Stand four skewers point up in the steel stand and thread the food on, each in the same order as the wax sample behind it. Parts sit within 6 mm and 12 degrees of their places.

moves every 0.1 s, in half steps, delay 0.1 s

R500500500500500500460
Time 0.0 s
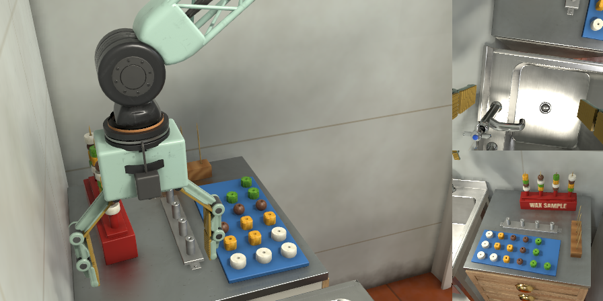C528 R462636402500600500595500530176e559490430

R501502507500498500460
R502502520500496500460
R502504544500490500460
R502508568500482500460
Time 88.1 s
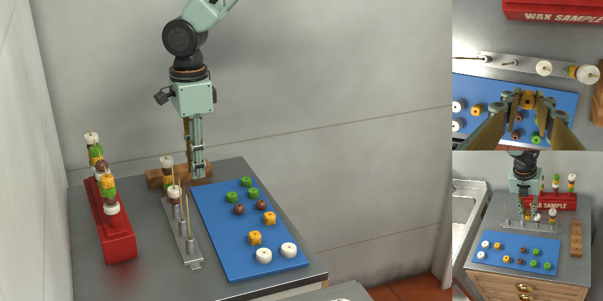C528 R470656522501600498470502595028e555495498

R491492517
hold
R499500501
hold
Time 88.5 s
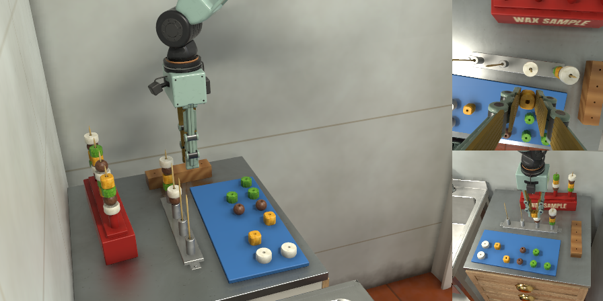C528 R467653527500600499470501595028e555496500

hold
hold
R496490498
R492478497
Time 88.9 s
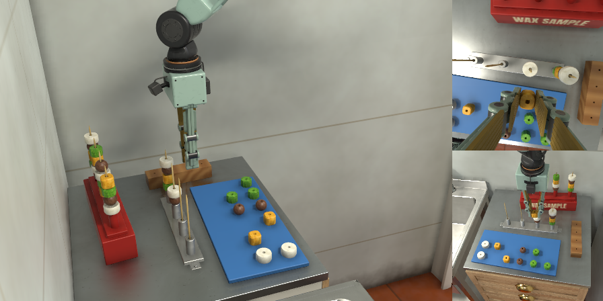C528 R467654527500600499470501595028e555496500

R483460493500498500500
R471452491
R457464488
R448486485
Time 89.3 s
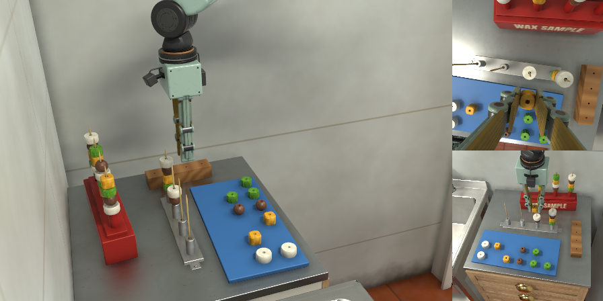C528 R464646526500600499470501595028e556494498

R457512488
R475524493501500501500
R490530498
R499534499
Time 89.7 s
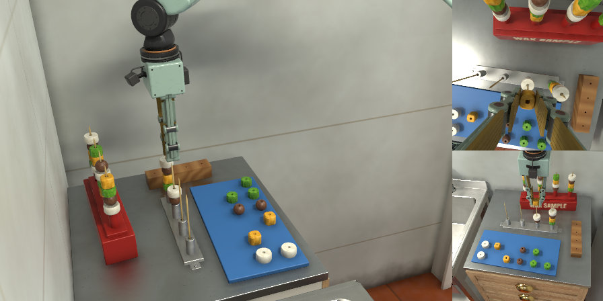C528 R456646523502600500469501595028e551499497

R500548500
R500564500
R499576499
R500574500
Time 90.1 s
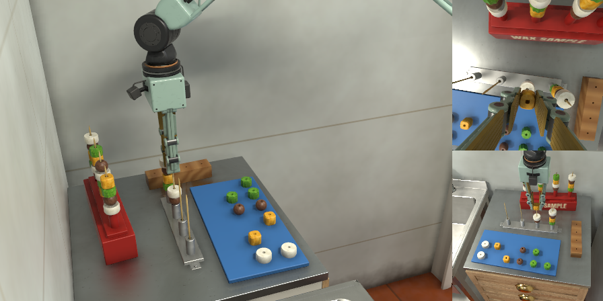C528 R455656523501600500470500595028e548504498

R500550500
R501530499500500503511
R501510499
hold
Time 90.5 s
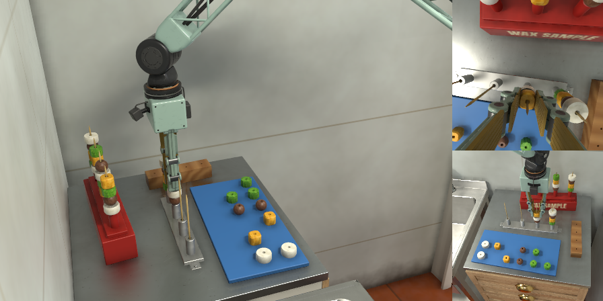C528 R455668523500600500470500595029e544509499

hold
hold
hold
hold
R511500503
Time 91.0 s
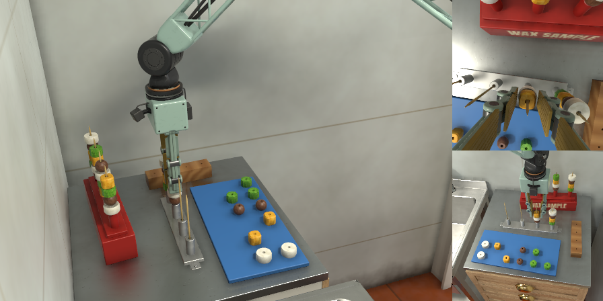C528 R455668523500600500470500595039e544509499

R525500507500500500513
R549500515
R568506525
R580518533500502500500
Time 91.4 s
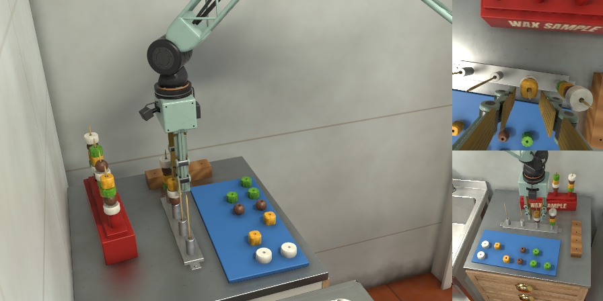C528 R462668525499600500469500595052e546506500

R583526538
R584532540500502497500
R584534540500504497500
R579534537
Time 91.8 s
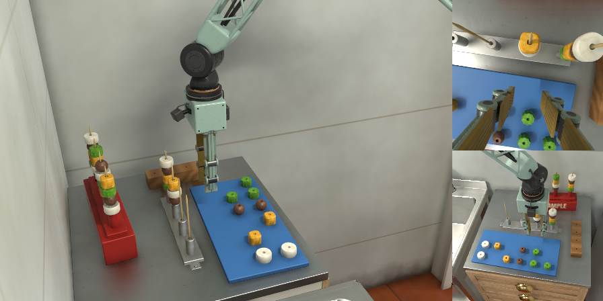C528 R480674534499600500471500596052e553501506

R569528532500502497500
R551520524
R532514514
hold
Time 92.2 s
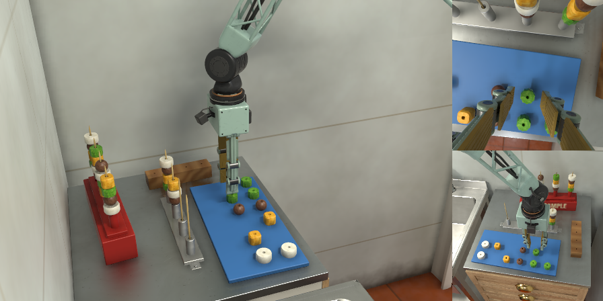C528 R493680540499600499472500596052e557499513

R503502503
hold
R500500500
R500502500
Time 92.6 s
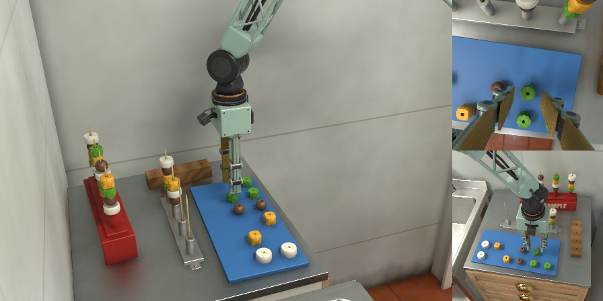C528 R494680540500600500472500596052e557499513

R500510500
R500522500
R500536500
R500542500
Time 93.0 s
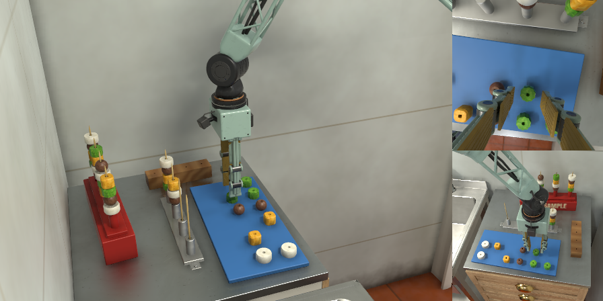C528 R494683540500600500472500596052e556501514

R500538500
R500528500
R500514500
hold
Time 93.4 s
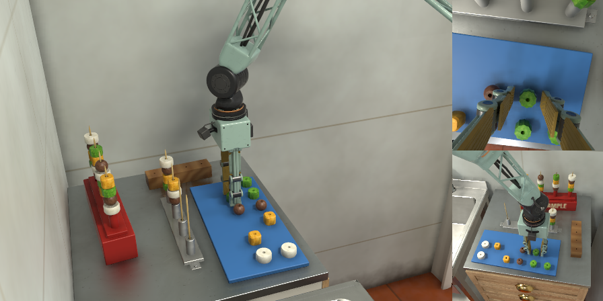C528 R494690540500600500472500596052e552506515

hold
R500500500500502500474
R500500500
hold
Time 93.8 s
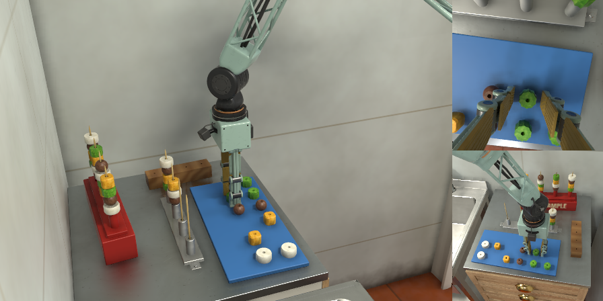C528 R494691540500600500473500596050e552507515

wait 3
R500500500500500500495
hold
hold
R500486500
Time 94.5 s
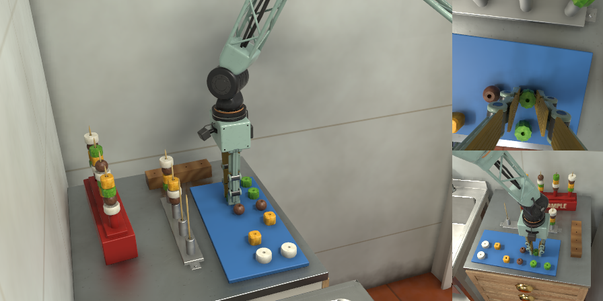C528 R494691540500600500473500596030e552507515

R499468499
R493440495
R482420492
R463414482500498497500
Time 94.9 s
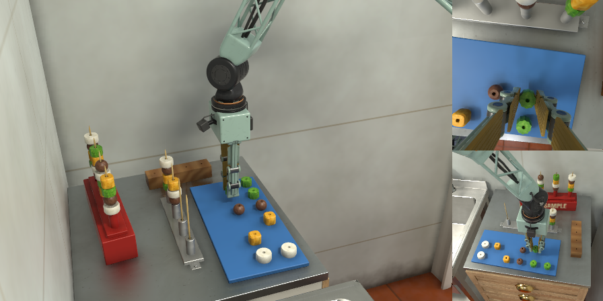C528 R493682540499600500473500596030e555502514

R442418471
R430428464500496497500
R426430462
R427436464499498501500
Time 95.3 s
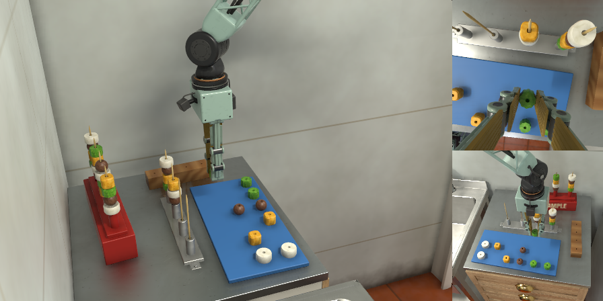C528 R481665534501600501471500596030e557496506

R432444467499498501500
R448460475
R466474483
R483490493
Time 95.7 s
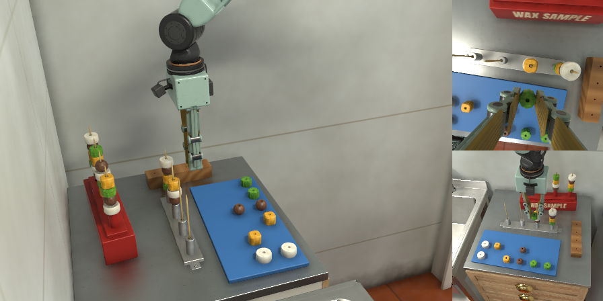C528 R469654527501600501470500595030e555495500

hold
hold
hold
R496490498
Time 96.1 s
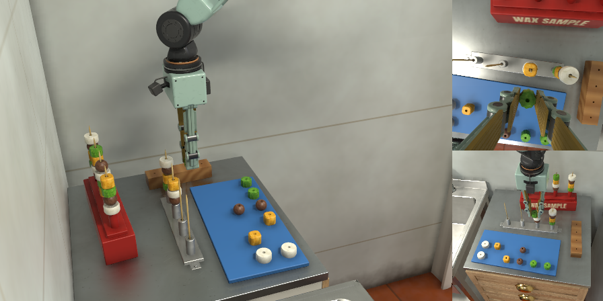C528 R467653527500600500470500595030e555495499

R492478497
R483460493500498500500
R472454493
R457464488
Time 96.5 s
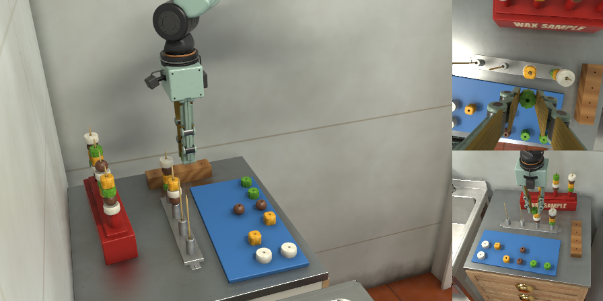C528 R465648526500600500469500595030e556494498

R448486485
R458510486
R475524493
R490528498
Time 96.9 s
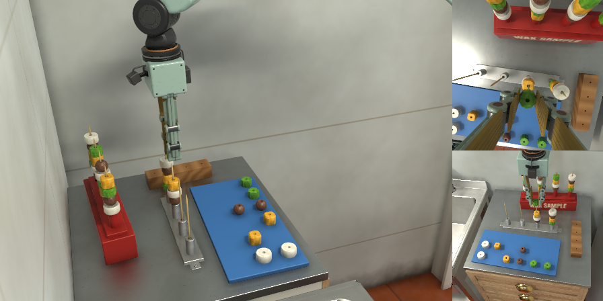C528 R456646523501600500469500595030e552498496

R497528500
R500534500
R500542500
R500548500
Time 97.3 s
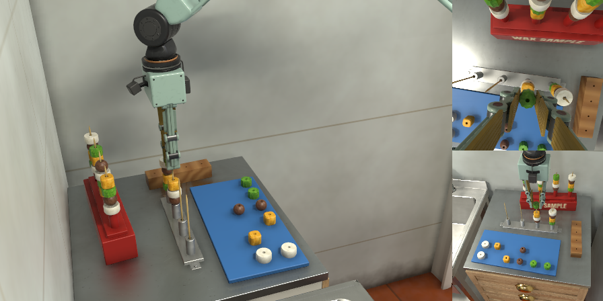C528 R456652523500600500469500595030e550501497

R500548500
R500536500
R500520500501500501511
R501506499
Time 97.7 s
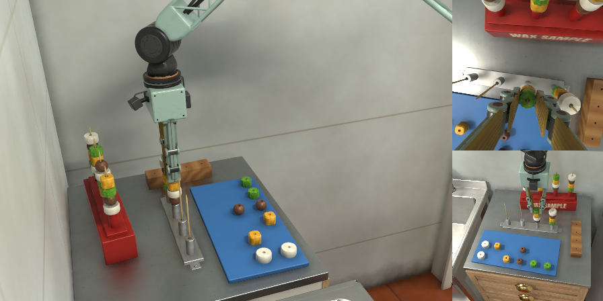C528 R455661523500600500469500595030e546505498

hold
hold
hold
hold
hold
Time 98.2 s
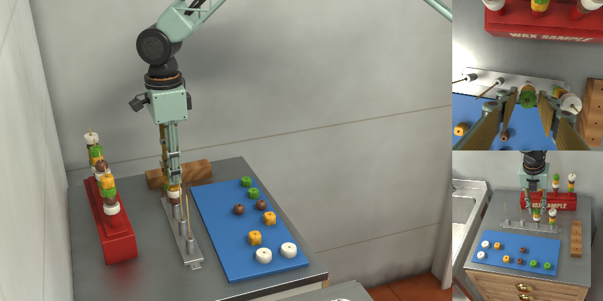C528 R456662523500600500469500595041e546505498

R511500503
R526500508
R552498513
R572500508499500499510
R580512487499502499500
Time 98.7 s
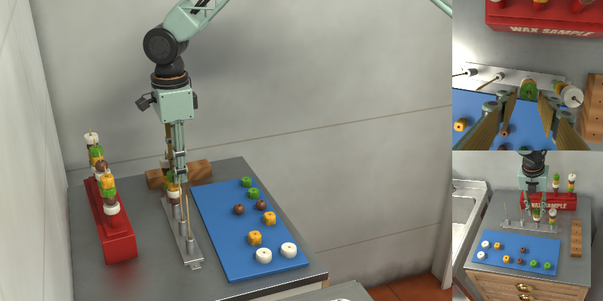C528 R461662525500600501469499595041e549502499

R578524464
R575532443
R574532436
R573534434500502497500
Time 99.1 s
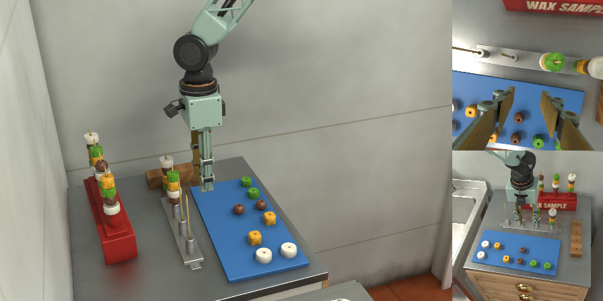C528 R477666519499600500470500595051e555495496

R571536436
R571534436497502497500
R571536436497502497500
R568534438
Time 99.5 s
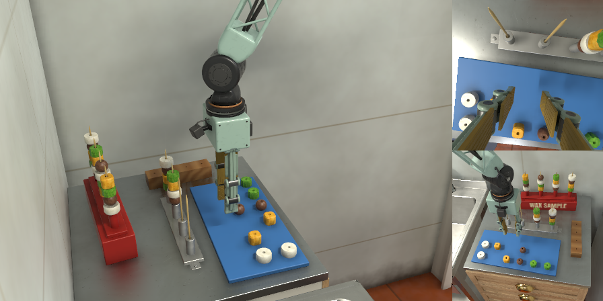C528 R493673505499600501471499596051e557490490

R561528445
R546520461
R527512476
R512506489497502497500
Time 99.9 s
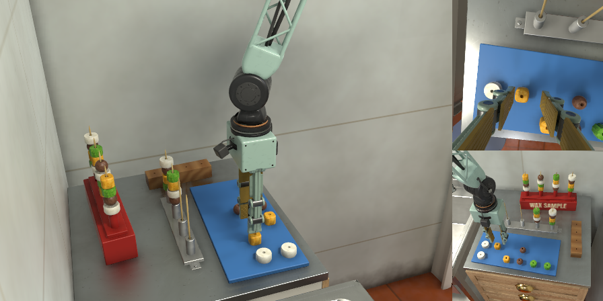C528 R506679494499600501472499596051e558489484

hold
hold
hold
R500512500
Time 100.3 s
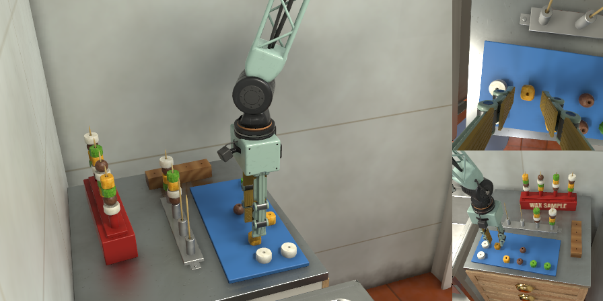C528 R507680493500600500473500596051e558489484

R500524500
R500536500
R500540500
R500538500
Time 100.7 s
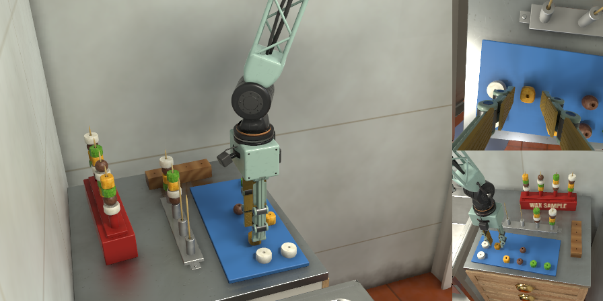C528 R507685493500600500473500596051e555492484

R500530500
R501516499
hold
hold
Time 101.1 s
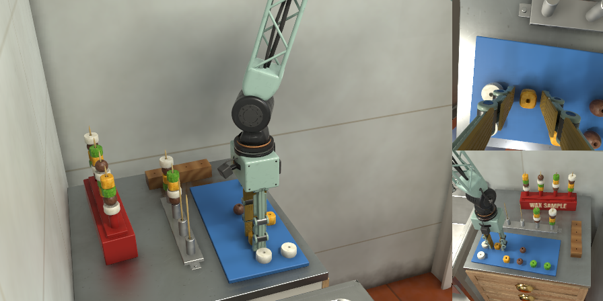C528 R507691493501600500473500596051e550497485

R499498501500500500473
hold
R500500500
hold
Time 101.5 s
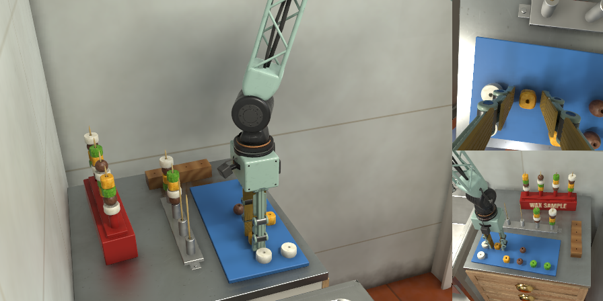C528 R507691493500600500473500596051e551497485

hold
hold
hold
R500500500500500500494
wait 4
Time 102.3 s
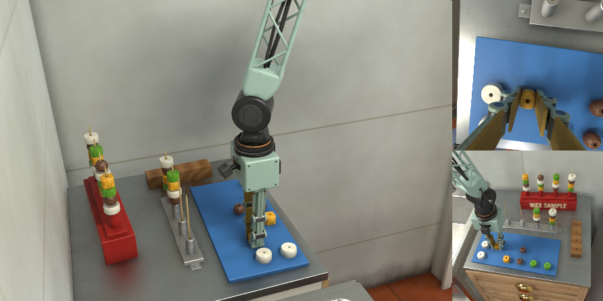C528 R507691493500600500473500596028e551497485

R500486500
R499468501
R488442505
R475426511500498500500
R449426524
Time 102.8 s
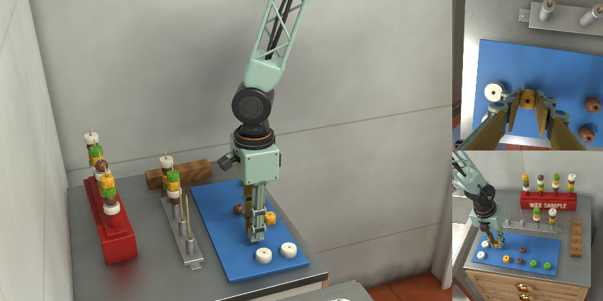C528 R506684493500600500473500596028e555492485

R426442534
R409458542500498497500
R407464543
R409466542501498501500
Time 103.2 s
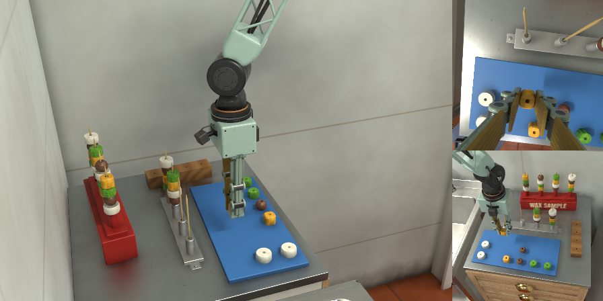C528 R493671499501600499472501596028e558490486

R416470538501498504500
R438480529501498504500
R461486519
R481496509
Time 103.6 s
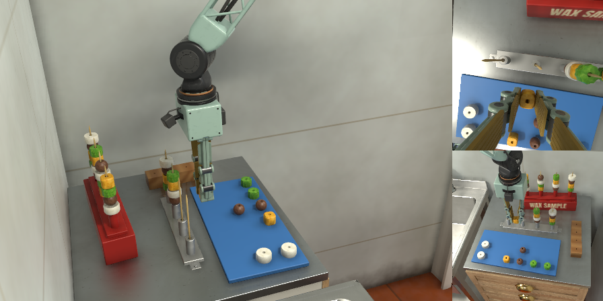C528 R476664507502600499470501595028e554494490

R494500503
hold
hold
R499490499
